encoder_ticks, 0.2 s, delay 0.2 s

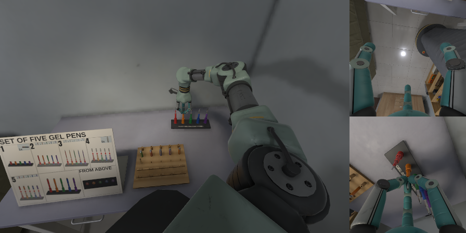R joints 93 59 -119 58 129 -81 125, 514 -564 113, 0 0 -100, -28 -96 0, 3, tips 0 -8 146, 8 5 146, -9 5 146. L joints 110 58 -82 126 -114 131 -66, 359 269 369, 0 0 -100, 0 -100 0, 142, tips 0 82 147, 71 -41 147, -71 -41 147. Torso joints 377. Base. Head -45 42. Camera 84 -59 668, 52 -52 -67, -71 -71 0
3102,2717,694,2710,3515,1131,3475,3,0,-8,146,8,5,146,-9,5,146,3302,2712,1115,3482,753,3533,1292,142,0,82,147,71,-41,147,-71,-41,147,377,0,0,2048,1538,2527

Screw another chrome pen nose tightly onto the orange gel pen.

3129,2710,638,2710,3541,1154,3788,0,-2,5,138,-7,-3,137,9,-5,134,3298,2713,1115,3485,752,3530,1295,142,0,82,147,71,-41,147,-71,-41,147,379,0,0,2048,1538,2527
